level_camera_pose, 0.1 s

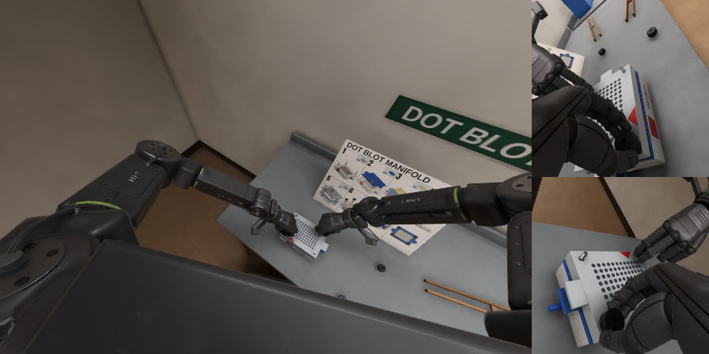R 223 672 194, 0 100 0, -100 0 1, 20, tips 13 21 105, 21 53 105, 5 53 105, -8 34 55, -18 33 50. L 71 671 196, 0 100 0, -97 0 26, 20, tips 12 -24 105, 20 -57 105, 5 -57 106, -8 -34 55, -18 -33 50. Base. Camera 749, 0 83 55, 100 0 0
R556668299500600500400500501020t500500500i500500500m500500500r500500500l500500500 L518668299500600500403500526020t500500500i500500500m500500500r500500500l500500500 B500500500

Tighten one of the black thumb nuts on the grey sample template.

R556668298500600500400500509003t501515496i498495499m500495498r500500498l500500498 L518668299500600501406500533003t502489496i499507498m500507497r500500497l501500498
